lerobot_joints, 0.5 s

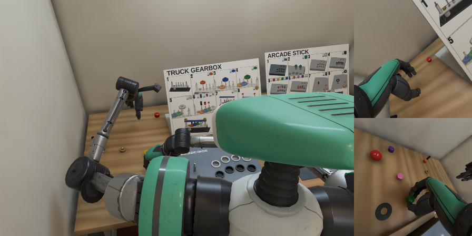R joints 82 -13 -92 79 -123 55 -149, 354 306 22, 0 0 -100, 38 92 0, 17, tips 15 31 124, 24 64 125, 6 63 124, -10 40 62, -21 40 56. L joints 48 56 -21 91 48 -79 24, 590 415 113, -1 0 -100, -98 -20 1, 40, tips 15 -19 124, 24 -74 126, 6 -75 126, -10 -40 66, -21 -39 59. Torso joints 240. Base. Camera -260 134 789, 77 11 -63, 12 -99 -2
{"right_j1.pos": 82.3, "right_j2.pos": -13.2, "right_j3.pos": -92.5, "right_j4.pos": 79.0, "right_j5.pos": -122.8, "right_j6.pos": 55.2, "right_j7.pos": -148.8, "right_grip.pos": 18, "right_thumb_x.pos": 15.1, "right_thumb_y.pos": 31.1, "right_thumb_z.pos": 123.5, "right_index_x.pos": 23.7, "right_index_y.pos": 63.6, "right_index_z.pos": 125.1, "right_middle_x.pos": 6.4, "right_middle_y.pos": 63.1, "right_middle_z.pos": 124.4, "right_ring_x.pos": -9.5, "right_ring_y.pos": 40.4, "right_ring_z.pos": 61.9, "right_little_x.pos": -20.8, "right_little_y.pos": 39.9, "right_little_z.pos": 56.0, "left_j1.pos": 48.0, "left_j2.pos": 55.8, "left_j3.pos": -21.4, "left_j4.pos": 91.2, "left_j5.pos": 47.6, "left_j6.pos": -79.3, "left_j7.pos": 23.8, "left_grip.pos": 42, "left_thumb_x.pos": 14.8, "left_thumb_y.pos": -19.1, "left_thumb_z.pos": 124.5, "left_index_x.pos": 23.6, "left_index_y.pos": -74.3, "left_index_z.pos": 125.5, "left_middle_x.pos": 6.0, "left_middle_y.pos": -74.7, "left_middle_z.pos": 125.5, "left_ring_x.pos": -9.6, "left_ring_y.pos": -40.4, "left_ring_z.pos": 65.6, "left_little_x.pos": -21.2, "left_little_y.pos": -39.3, "left_little_z.pos": 59.4, "t1.pos": 240.3, "forward.pos": 0.0, "left.pos": 0.0, "turn_left.pos": 0.0}

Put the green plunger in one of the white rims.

{"right_j1.pos": 91.8, "right_j2.pos": -6.0, "right_j3.pos": -88.0, "right_j4.pos": 89.8, "right_j5.pos": -116.4, "right_j6.pos": 61.0, "right_j7.pos": -144.5, "right_grip.pos": 2, "right_thumb_x.pos": 15.9, "right_thumb_y.pos": 40.5, "right_thumb_z.pos": 120.6, "right_index_x.pos": 22.7, "right_index_y.pos": 56.6, "right_index_z.pos": 123.1, "right_middle_x.pos": 5.5, "right_middle_y.pos": 58.2, "right_middle_z.pos": 122.4, "right_ring_x.pos": -9.5, "right_ring_y.pos": 40.3, "right_ring_z.pos": 57.5, "right_little_x.pos": -21.1, "right_little_y.pos": 40.7, "right_little_z.pos": 52.9, "left_j1.pos": 58.7, "left_j2.pos": 43.9, "left_j3.pos": -27.2, "left_j4.pos": 69.6, "left_j5.pos": 53.3, "left_j6.pos": -71.3, "left_j7.pos": -3.7, "left_grip.pos": 42, "left_thumb_x.pos": 14.9, "left_thumb_y.pos": -19.6, "left_thumb_z.pos": 124.2, "left_index_x.pos": 23.6, "left_index_y.pos": -74.5, "left_index_z.pos": 125.2, "left_middle_x.pos": 6.0, "left_middle_y.pos": -74.8, "left_middle_z.pos": 125.5, "left_ring_x.pos": -9.6, "left_ring_y.pos": -40.4, "left_ring_z.pos": 65.7, "left_little_x.pos": -20.9, "left_little_y.pos": -39.4, "left_little_z.pos": 59.0, "t1.pos": 239.2, "forward.pos": 0.0, "left.pos": 0.0, "turn_left.pos": 0.0}
